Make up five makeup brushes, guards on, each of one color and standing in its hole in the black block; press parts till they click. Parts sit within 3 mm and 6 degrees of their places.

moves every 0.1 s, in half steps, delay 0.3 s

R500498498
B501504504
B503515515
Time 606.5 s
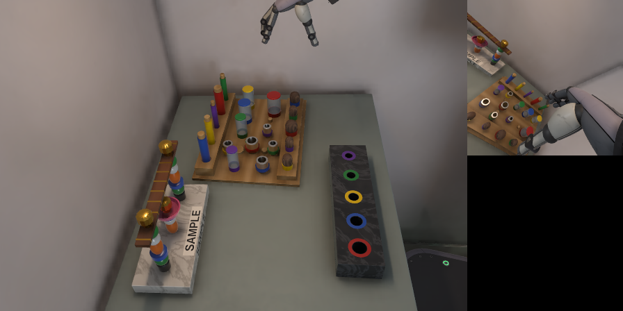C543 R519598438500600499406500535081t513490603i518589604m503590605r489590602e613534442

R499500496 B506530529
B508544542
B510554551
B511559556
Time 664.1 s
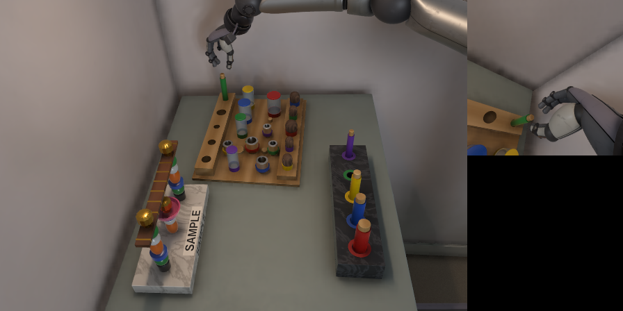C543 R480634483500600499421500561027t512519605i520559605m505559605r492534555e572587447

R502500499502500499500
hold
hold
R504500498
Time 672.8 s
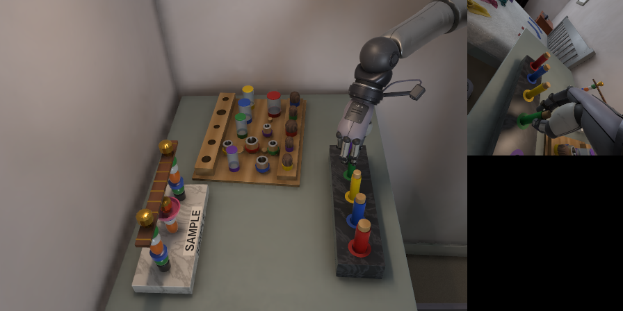C543 R547646401499600501441500419011t512526604i519550605m505550605r492536547e620600462

Rm500505500
Ri500503500r500499504
Rr500499505
R499498498
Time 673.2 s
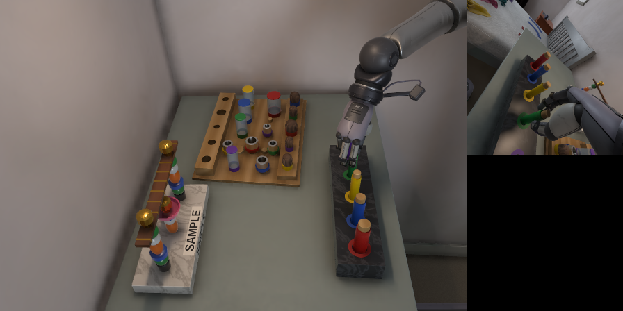C543 R547646401499600501441500419022t512522604i519556605m505556605r492535548e620600462

R499488498r500499504
R499472498m501500500
R499450498r500500501
R499432498
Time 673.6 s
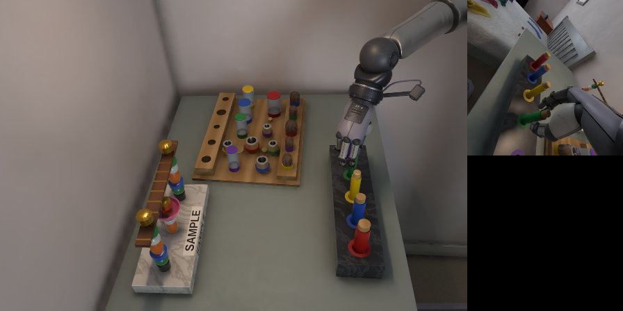C543 R547646401499600501441500419025t512521604i519558605m505558605r492534554e620600462

R499426498
R499428498
R499442498
R501460497
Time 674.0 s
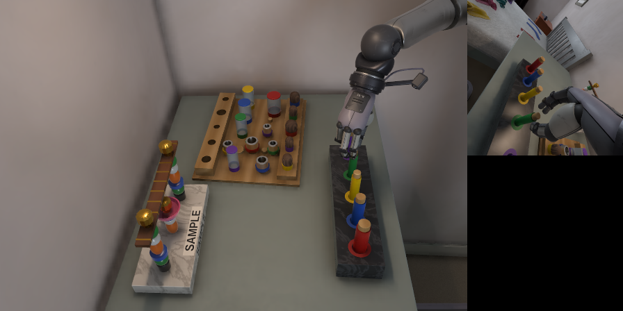C543 R547638401499600501441500419025t512521604i519558605m506558605r492534555e620600462

R501476497
hold
hold
hold
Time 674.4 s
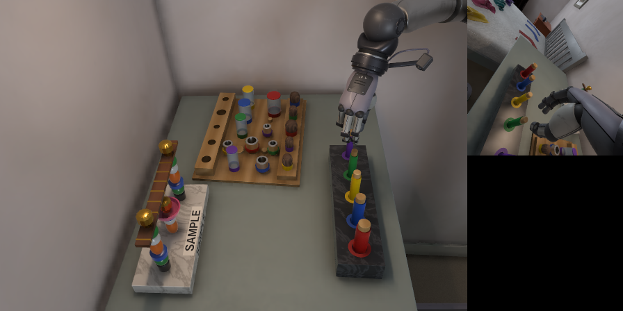C543 R547630401499600501441500419025t512521604i519558605m506558605r492534555e619599462

hold
hold
B497500495
B490502481
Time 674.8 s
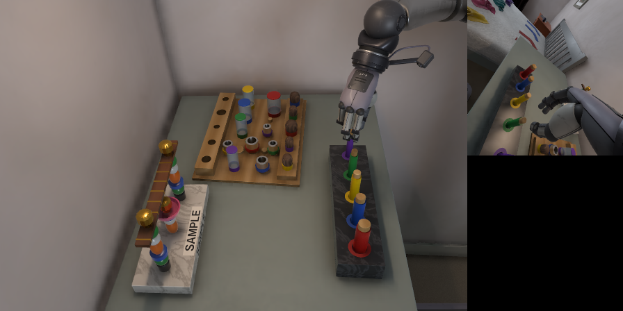C543 R547629401499600501441500419025t512521604i519558605m506558605r492534555e618598462

B482504464
B477506454
B477505455
B483504468
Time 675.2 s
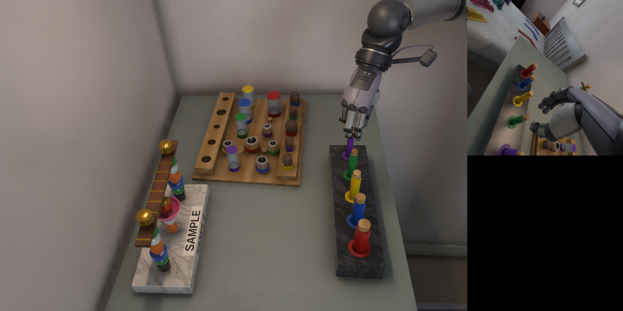C543 R550629403500600501438500421025t512521604i519558605m506558605r492534555e622598462

hold
hold
hold
hold
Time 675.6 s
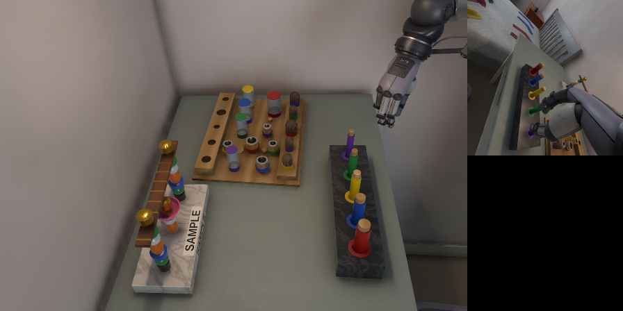C543 R567628409499600501430500429025t512521604i519558605m506558605r492534555e644598459

hold
hold
hold
hold
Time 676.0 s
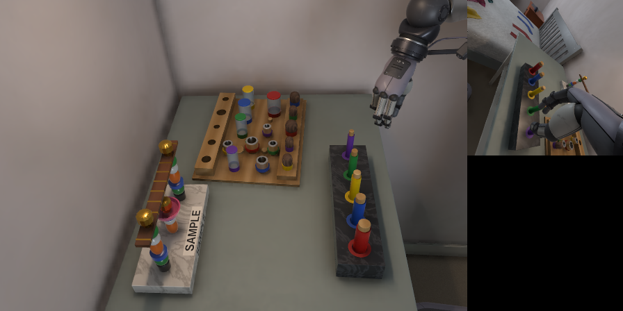C543 R565629409499600501430500429025t512521604i519558605m506558605r492534555e645598459

R486502501500504500500t500493500i500506500m500506500
R467504502500510500500
R436510508500518500500
R408518513500524500500
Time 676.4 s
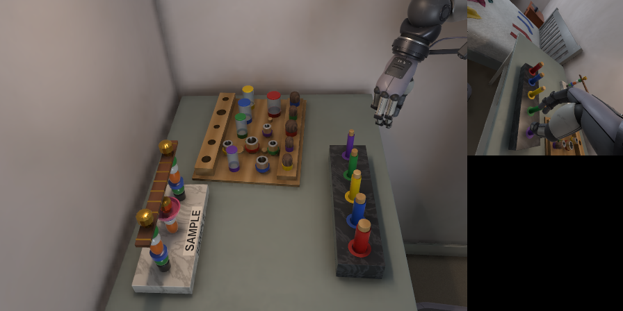C543 R565629409499600501430500429025t512520604i519558605m506558605r492534555e645598459

R383526517500530500500
R367532519500536500500
R358534520500540500500
R355536520500540500500
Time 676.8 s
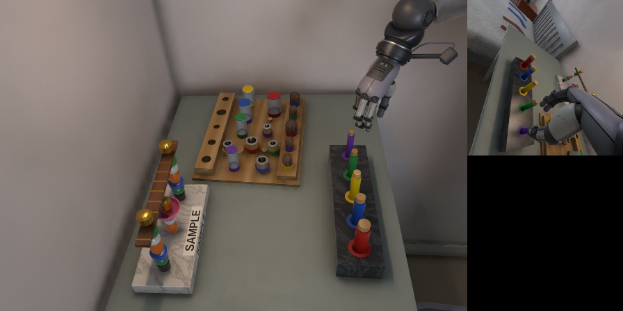C543 R555631410500600501423500436038t512514604i519564605m506564605r492534555e638595460

R354538521501540502500
R355542520501540502500e379478465
R360550519501538502500e382492458
R369556518500536503500e388504453
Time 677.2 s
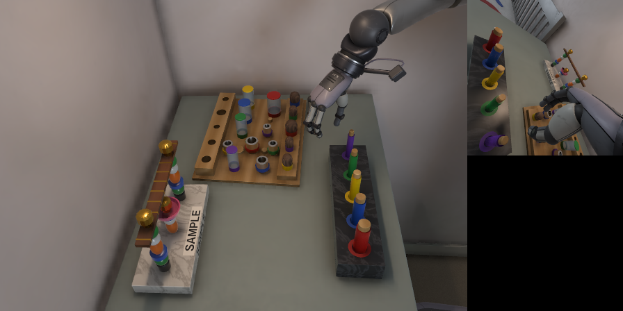C543 R532636414501600500412501453038t512514604i519564605m506564605r492534555e620586459

R391564514500530503500e405514456
R416566510500524503500
R446558508501516502500
R471548504501510502500
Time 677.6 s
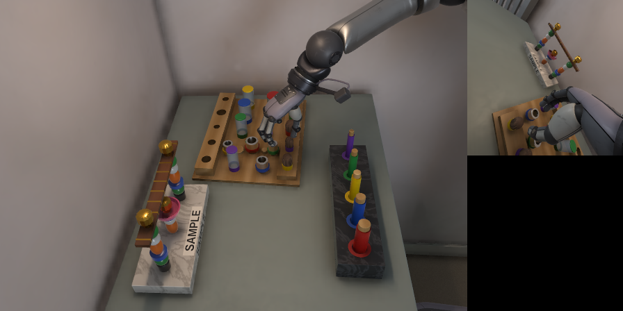C543 R510644417501600500404501472038t512514604i519564605m506564605r492534555e601584453

R488530501
hold
hold
hold
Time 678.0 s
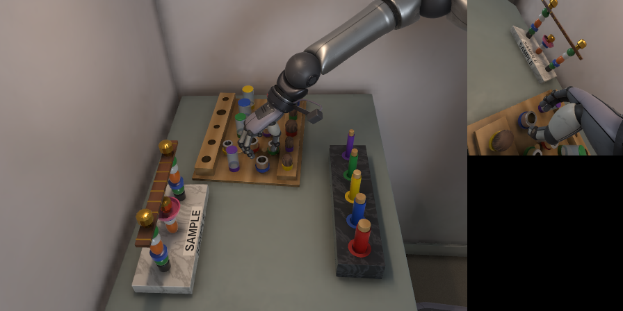C543 R501654419501600500402501481038t512514604i519564605m506564605r492534555e591586448

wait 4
R503496498
hold
hold
R500498497
hold
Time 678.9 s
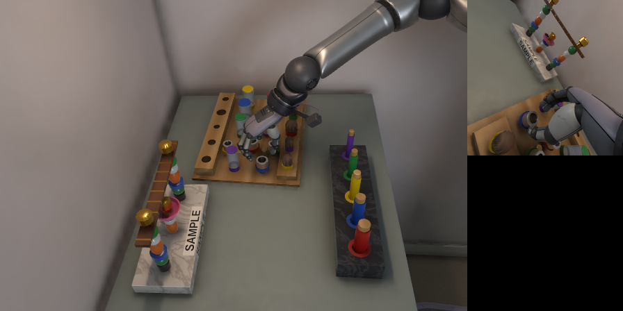C543 R501655419500600500402500482038t512514604i519564605m506564605r492534555e590587447

hold
R500508497
R499518498
R499530498
R500534500t500505500i500497500m500496500
R502528499i500496500
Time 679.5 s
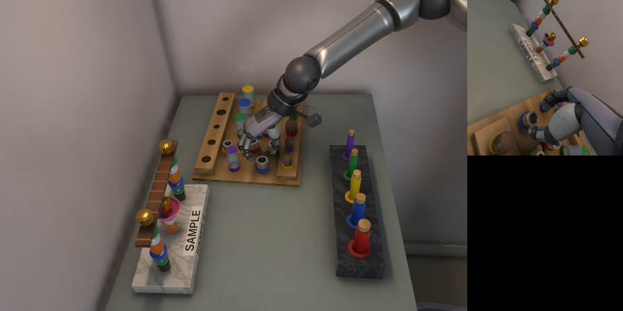C543 R501655418500600500402500482038t512514604i519564605m506564605r492534555e590587447

Rt500505500i500496500m500495500
R502508496t500504500i500496500m500495500
Rt500504500i500496500m500496500
R500500497i500496500m500496500
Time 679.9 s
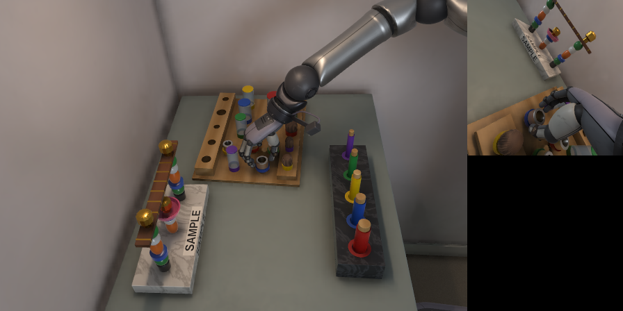C543 R501661419500600500402500482031t512518604i519561605m506561605r492534555e589589446

Rt500499500i500501500m499500500
Rt501504499i500499500m500498499
R502496499t501508498i500498499m500497498r500500498
R503484498t501511497i500496499m500495498
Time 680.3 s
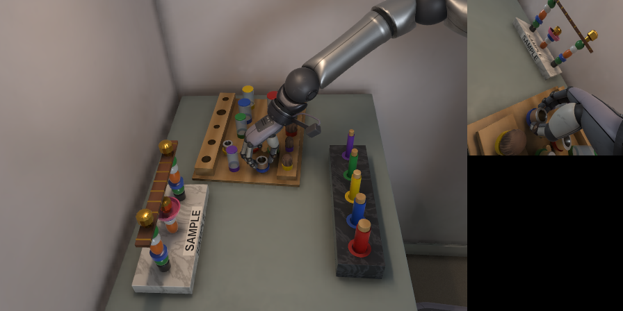C543 R501661419500600500402500482024t512520604i520557605m506557605r492534555e589589446

R504466495t501509498r500500497
R510440487t500509498i500496499m499495499e517480510
R521418475r500500498e524470512
R538402457500498500500r500500498e535462517
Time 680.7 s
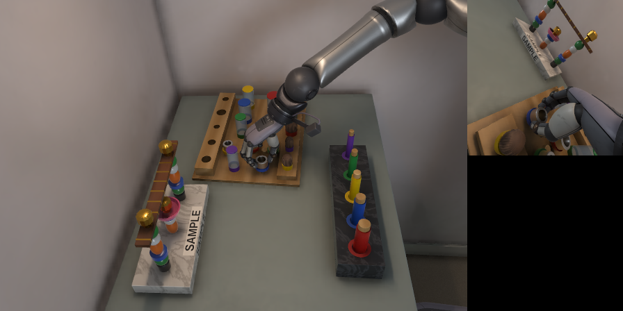C543 R501660419500600500402500482022t513522604i520557605m505557604r492534554e589589446

R554400438i499495499m500494498r500500498
R569406422500496500500
R579418409500496500500r500500498
R587434403500496500500
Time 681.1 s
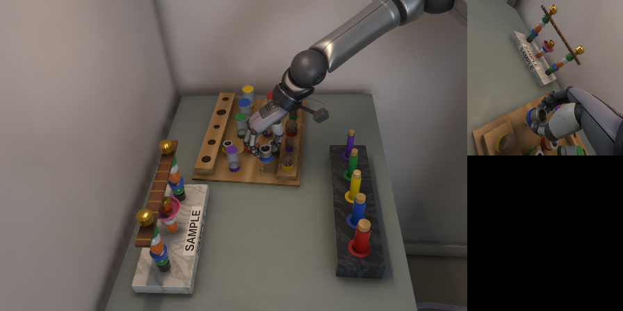C543 R504648414500600500402500481022t512522604i520557605m505556605r492534551e592585448

R591444398500496500500e522472503
R592454395499494498500r500501498
R593460394
R592466395499494498500
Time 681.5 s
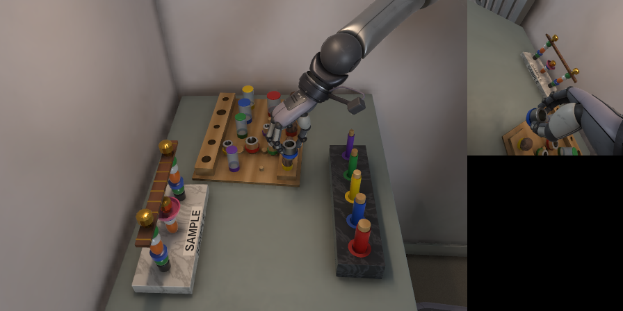C543 R517635400500600500402500479022t512522604i520556605m505556605r492534549e598577450

R589474399
R579488409500496500500r500501500e481476481
R566500424500496500500
R547514446
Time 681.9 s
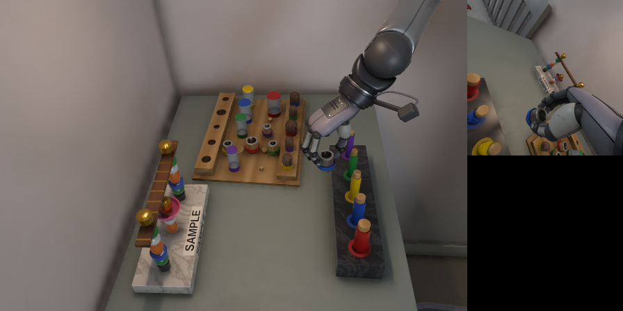C543 R532629384500600500403500477022t512522604i520556605m505556605r492535547e599573449

R529520466
R516518481
hold
R502504496
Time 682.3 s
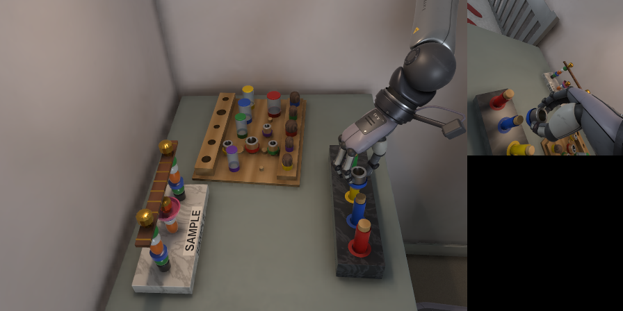C543 R542629372500600500403499475022t512522604i520556605m505556605r492536547e596569446

hold
hold
hold
hold
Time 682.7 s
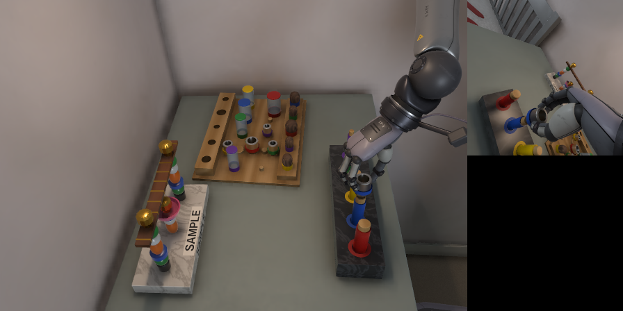C543 R543631371500600500403500475022t512522604i520556605m505556605r492536547e595570445

hold
R499500498
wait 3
R500504497503500500500t500511497
R502508496506500501500t500512497i499495499m500494498
R502514496i499494499m500493498
R500518497
R500518497t501512497
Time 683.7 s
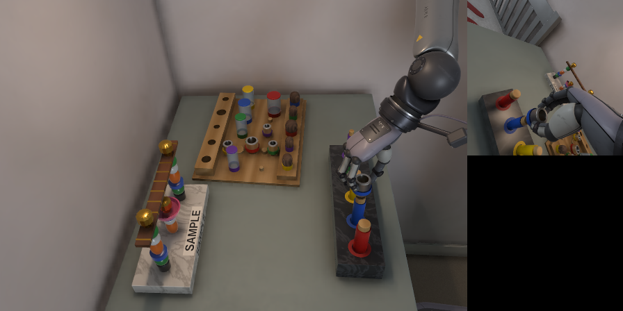C543 R543631371500600500403500475022t512522604i520556605m505556605r492536547e594570445

R502518499
R500516497
R500516497
R500516497
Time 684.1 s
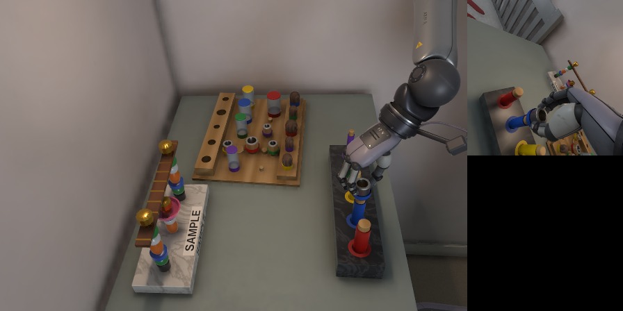C543 R543634371499600502403500475021t512522604i519556605m505556605r492536547e593570444

R500518500502500499500
R501520502500500497500
R501526502501500494500
R500530503
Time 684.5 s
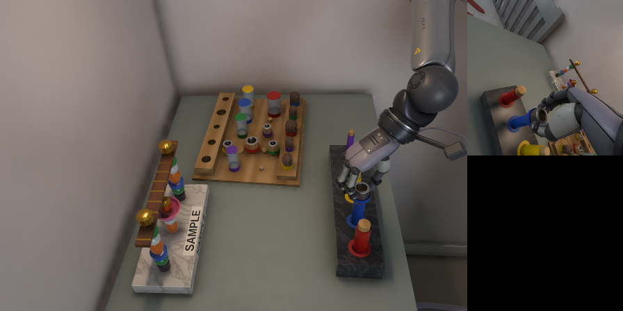C543 R543636371499600502403500475021t512522604i519556605m505556605r492536547e592571444

R500534503501500494500
R501534502
hold
hold
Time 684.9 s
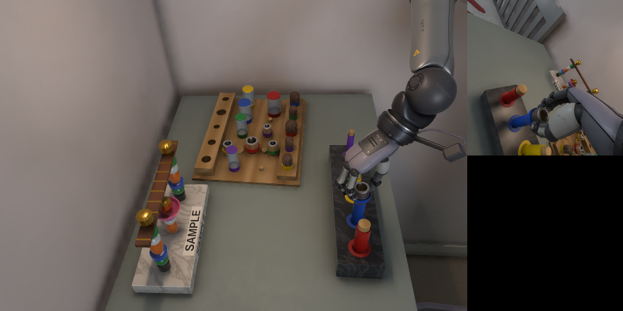C543 R543638371500600502403500475021t512521604i519555605m505555603r492536547e591572444

Rt502515497m500496501
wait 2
R503520500
R503512500500500497500t501511498i500497500
R502506499t500504499i500499500m500499500
R502500499500500500500t500499500i500501500m500501500
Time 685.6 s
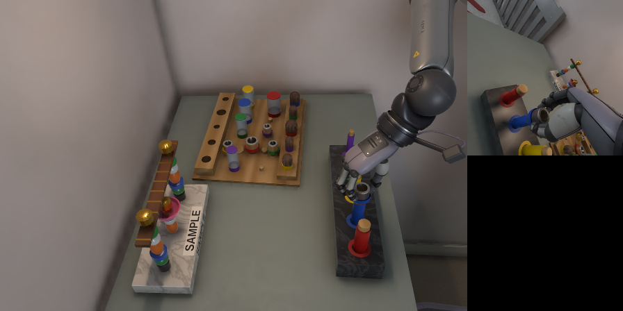C543 R543638371499600502403500474021t512520604i519554604m505554602r492536547e591572444

Rt500498500i500502500m500502500
Rt500497500i500503500m500503500
Rt500496500i500504500m500504500
R500498497
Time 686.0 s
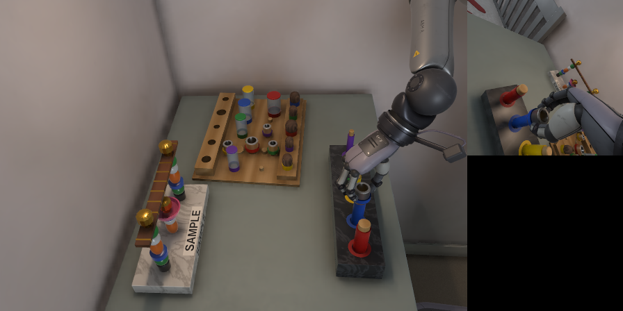C543 R543638371500600502403500474024t512519604i520555605m505555603r492536547e591572444

R500486500500502500500t500498500i500503500m500503501
R495472506t500498500i499505500m500505501r500500501
R482460523500508500500t500497500i500505500m500505501r500499504e521494512
R468458544500516500500t501498500i500504500m500505501r500498505
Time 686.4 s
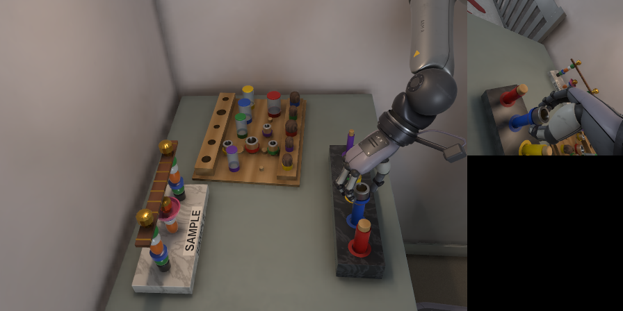C543 R543638371500600502403500474030t512516604i520559605m505558602r492536547e592571444

R448472571500526500500t501498500i501503500m500503501r500498505
R432488593500532500500m500502501r500499504
R421508605500538500500r500500503
R418522611500540500500
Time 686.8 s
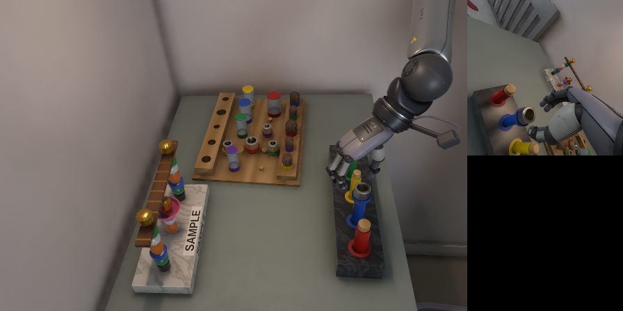C543 R540632375500600502402500480039t512513604i519565605m505564604r492534551e594570445

R417532613500540500500
R417534613501540502500e496528508
R419536612501538502500
R419538612501538502500
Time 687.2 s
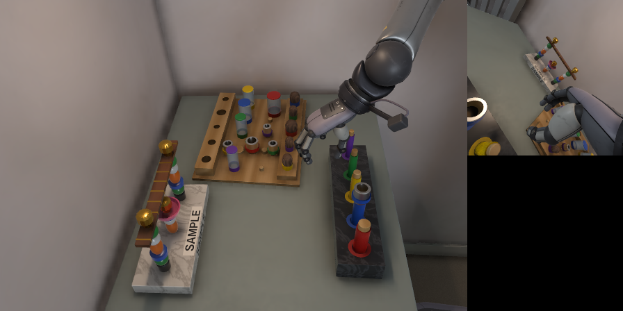C543 R527633392501600501400501500041t513513604i520566605m505566605r492534555e598572448

R420540611500538500500
R420542611500540500500
R422544607501538502500
R428548601501536502500
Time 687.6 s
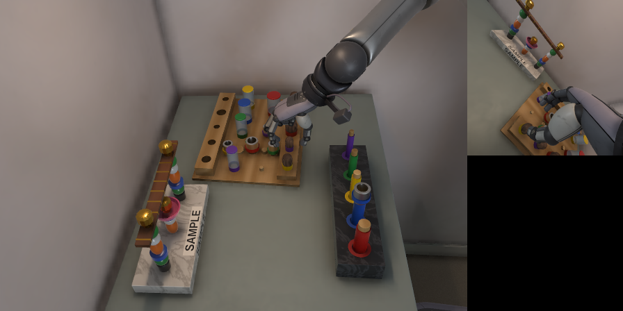C543 R514639410501600501402501521041t513513604i520566605m505566605r492534555e596576449

R437550584501530502500e460538480
R450550567501524502500e463538480
R466544545501516502500
R480536527501510502500
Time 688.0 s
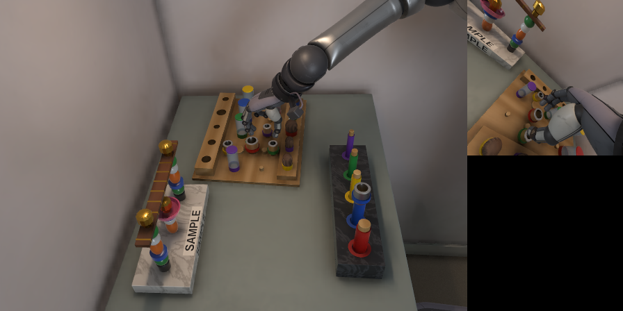C543 R502647428501600500409501541041t513513604i520566605m505566605r492534555e591580446

R491524512
hold
R500502500
hold
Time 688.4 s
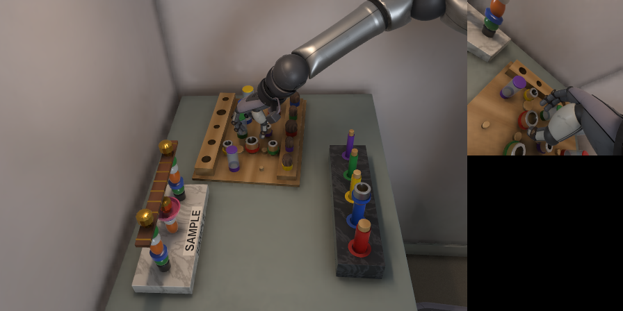C543 R496654436501600500413501550041t513513604i520566605m505566605r492534555e585585443

R502498499
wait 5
R503506498498502501500
R503516498
R503526498
R500530497t500504501i500496501m500497501
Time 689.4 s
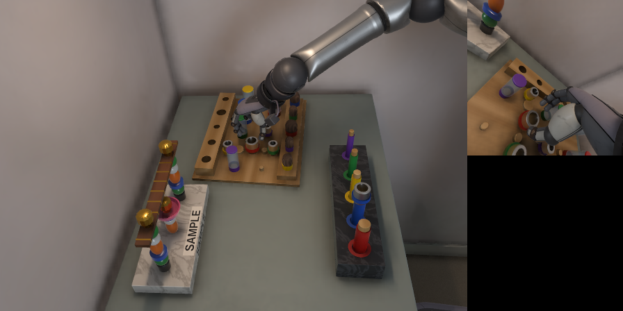C543 R496655436501600501413500550041t513513604i520566605m505566605r492534555e585586443

R500526497t500505501m500496501
R500518497t500505500i500495500m500495500
Rt500505500i500494500m500495500
Rt500505500i500494500m500495500
